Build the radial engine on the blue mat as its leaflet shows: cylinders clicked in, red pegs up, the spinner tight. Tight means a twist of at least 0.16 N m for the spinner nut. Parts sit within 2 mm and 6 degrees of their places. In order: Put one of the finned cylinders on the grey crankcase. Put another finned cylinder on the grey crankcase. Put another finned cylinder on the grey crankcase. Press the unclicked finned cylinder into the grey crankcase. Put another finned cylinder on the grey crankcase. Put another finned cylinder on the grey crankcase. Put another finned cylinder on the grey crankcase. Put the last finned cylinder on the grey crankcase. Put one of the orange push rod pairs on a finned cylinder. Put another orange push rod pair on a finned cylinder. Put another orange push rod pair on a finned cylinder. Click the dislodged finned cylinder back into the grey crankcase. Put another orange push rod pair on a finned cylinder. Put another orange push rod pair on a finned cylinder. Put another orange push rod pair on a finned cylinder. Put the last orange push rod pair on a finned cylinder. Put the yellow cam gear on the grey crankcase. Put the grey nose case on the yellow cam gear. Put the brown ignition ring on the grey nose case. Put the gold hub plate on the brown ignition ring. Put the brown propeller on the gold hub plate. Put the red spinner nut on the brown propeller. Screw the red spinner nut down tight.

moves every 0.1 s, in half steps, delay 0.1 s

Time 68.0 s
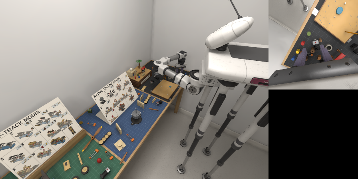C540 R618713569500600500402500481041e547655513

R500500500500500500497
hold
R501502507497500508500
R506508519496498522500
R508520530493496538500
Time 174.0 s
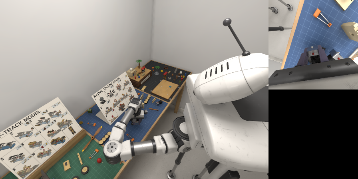C540 R496724412499600497400499496032e467662328

R500500522
hold
R501500520
R501500515
R500500509
R500500504
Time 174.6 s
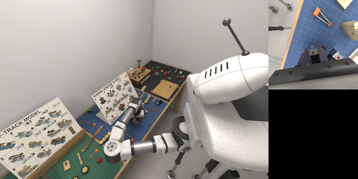C540 R496724412499600498400499496031e467662328

R500500500
R502500499504500500500
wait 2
R502500499502500499511
hold
R501500497
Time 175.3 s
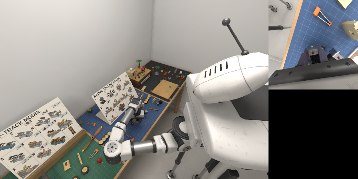C540 R496724412499600499400499496031e468662327

hold
hold
hold
R500490500
R500474500
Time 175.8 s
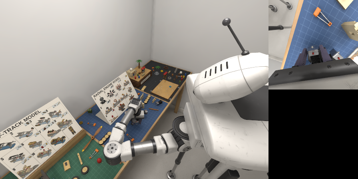C540 R496724412499600500400499496042e468662326

R501446502
R503416507e500464509
R518418524500482500524
R542448551500448500500
R563480574500424500500
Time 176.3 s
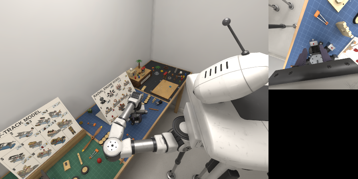C540 R499707415499600500401499486042e467653334

R573500587500416500500
R577512590500414500500
R577514590500412500500
R577514590500412500500
R578514591500412500500
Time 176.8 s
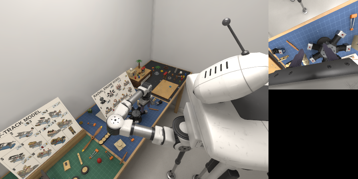C540 R519708439499600499441499419066e471646367

R577516590501412502500
R577516590503412501500
R575516590503412501500
R575514590501414502500
R569518582501422502500
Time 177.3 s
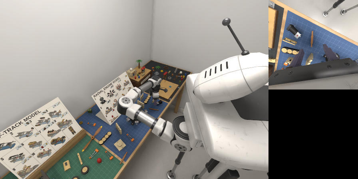C540 R541712466499600499526500404066e486645397

R556524566503434501500
R534528543502456499500
R514528520502480499500
R503520505
R500510500
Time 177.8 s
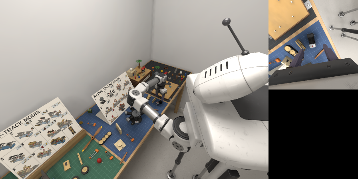C540 R550718477499600500557501418066e494648407

hold
hold
hold
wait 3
R485508496500506500494
R471520492502510499500
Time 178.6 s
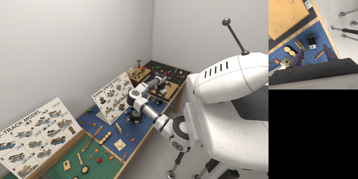C540 R550719477499600500557501418066e493648406

R478548495
R493570499
R500568500500500500494
R500550500
R500536500500500500494
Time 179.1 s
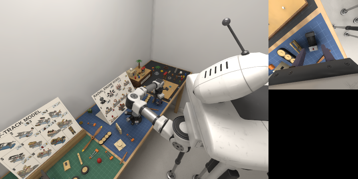C540 R546733476500600501553501415054e492656406

R502528499
R500518500500500500496
hold
hold
hold
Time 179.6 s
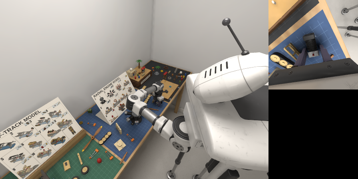C540 R546738476500600501553501415044e492658406

R500498500500500500494
hold
R500500500500500500494
hold
R500500500500500500494
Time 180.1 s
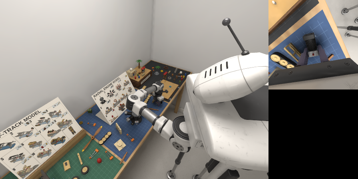C540 R546738476500600501553501415032e492658406

hold
R500500500500500500494
hold
R500490500
R500474500
R498446501
R498414501
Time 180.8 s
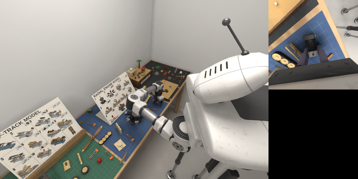C540 R546732476500600501553501415031e491655406

R492404484500486500500
R479420457500460500500e470456457
R464446431500434500500
R456470413500416500500
R453482403498408501500
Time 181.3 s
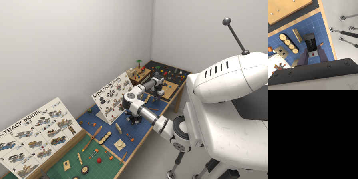C540 R540714465499600502580502440031e483643392

R451484399498406501500
R449484400498406501500
R449486400500404500500e466476392
R449486400500404500500e465500386
R451486399500404500500e477494383
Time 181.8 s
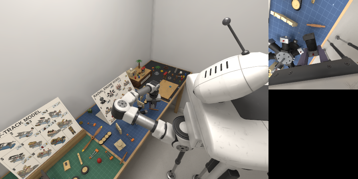C540 R527710437499600501597501524031e473635363

R455498406499410498500
R461518419499420498500
R470542443498442501500e486536438
R484566472498474501500e481562480
R497568493500494500500
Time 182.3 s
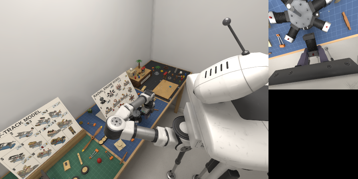C540 R517715416499600500560500580031e469640342

R503548501
R503524501
R500510500
hold
hold
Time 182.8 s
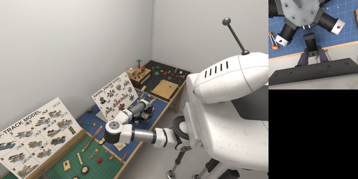C540 R517724416499600500560500580031e468644344

hold
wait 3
R495498504499498498500
R491496509500498496500
R489498510
R490500507499500498500
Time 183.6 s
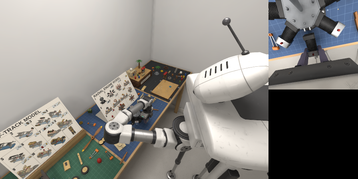C540 R515724418501600500559499581031e468644343

R492500506
R491500509
R489500510
R490500507
R490500507
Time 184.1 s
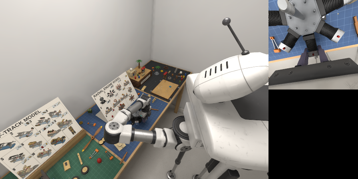C540 R513724420501600500559499581031e468645344

R488500508
R485500510
R480500514
R477500516
R474502519
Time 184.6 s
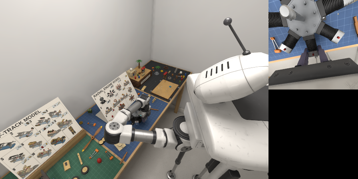C540 R512724420503600499559500580032e468645344

R476500518
hold
hold
hold
R484500512
R490500507
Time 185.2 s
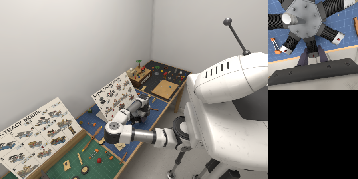C540 R512724420503600498559500580031e468645344

R495498504
R500498500
R502498499
hold
hold
R500500500500500500500
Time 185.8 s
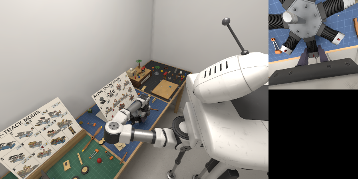C540 R512724420502600499559500581031e468645344

hold
hold
hold
R502500499500500500511
hold
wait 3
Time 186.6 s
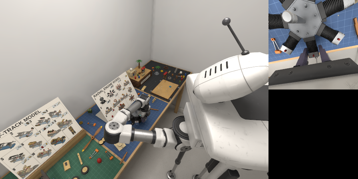C540 R512724420502600499559500581042e468645344

hold
R500492500
R500472500503500501500
R498444496503500501524
R494410492
R480410476500502500500
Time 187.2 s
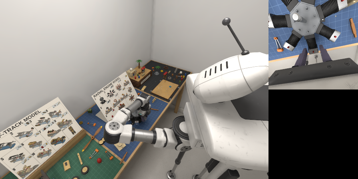C540 R512715420501600500559499581042e469639340

R450464447500510500500
R423516419500516500500
R414540409500518500500
R419542410499516503500
R428538419499516503500
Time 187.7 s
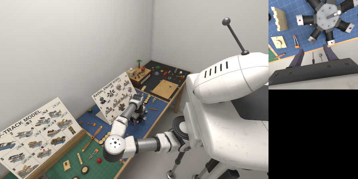C540 R495712402501600501568499573066e474642312

R440530436501514502500e530528419
R457520456500508500500
R477512476498504501500
R491506491
hold
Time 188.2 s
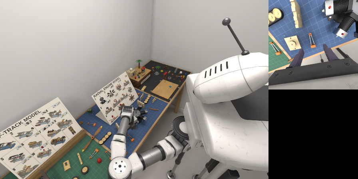C540 R483718389500600500574500567066e479646299

hold
R500500500
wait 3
R508502489500500500494
R516508479
R519528475
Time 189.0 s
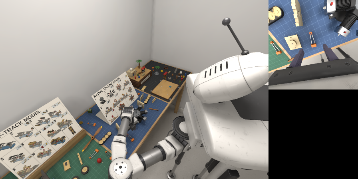C540 R485719386500600500574500567066e480646297

R515552480
R509562491500500500494
R504560498
R503550501501500502494
R500538500
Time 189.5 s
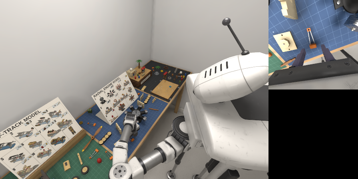C540 R487734384500600500574500567048e480653296

R500528500500500500494
R500520500
R500510500500500500497
R500504500
hold
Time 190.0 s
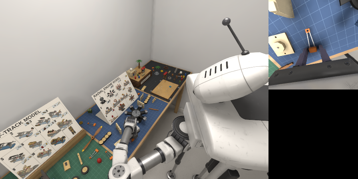C540 R487739384500600500574500567039e479656297

hold
R500500500500500500494
hold
R500500500500500500494
hold
R500500500500500500494
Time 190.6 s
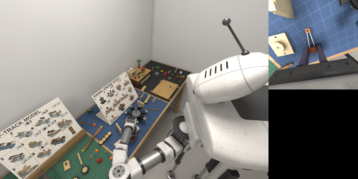C540 R487739384500600500574500567027e479656297

hold
R500496500
R500480500
R499458498500500500494
R499426498
